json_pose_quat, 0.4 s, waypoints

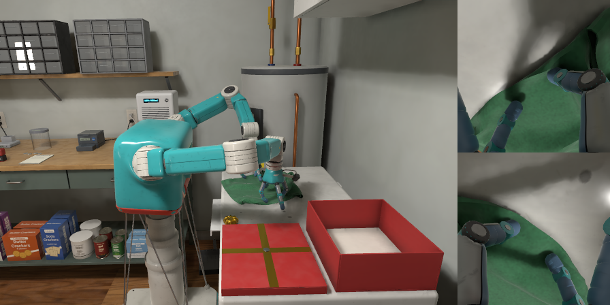R 477 -149 16, 0 0 -100, -98 -19 0, 42, tips 0 -28 123, 96 0 109, 0 27 123, -96 0 108. L 406 102 18, 0 -1 -100, 91 41 0, 41, tips 0 28 123, 96 0 108, 0 -27 123, -96 0 108. Base. Camera 306 -1214 529, 0 96 -29, 100 -1 -2
{"right": {"position": [0.477, -0.149, 0.016], "rotation": [0.002, -0.773, 0.635, -0.001], "gripper": 0.042, "thumb": [0.000, -0.028, 0.123], "index": [0.096, 0.000, 0.109], "middle": [0.000, 0.027, 0.123], "ring": [-0.096, 0.000, 0.108]}, "left": {"position": [0.406, 0.102, 0.018], "rotation": [0.004, 0.545, 0.838, -0.002], "gripper": 0.041, "thumb": [0.000, 0.028, 0.123], "index": [0.096, 0.000, 0.108], "middle": [0.000, -0.027, 0.123], "ring": [-0.096, 0.000, 0.108]}, "base": [0.000, 0.000, 0.000]}

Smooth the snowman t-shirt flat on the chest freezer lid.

{"right": {"position": [0.478, -0.149, 0.012], "thumb": [0.000, -0.027, 0.122]}, "left": {"position": [0.406, 0.101, 0.014], "rotation": [0.005, 0.545, 0.838, -0.002], "thumb": [0.000, 0.027, 0.123]}}
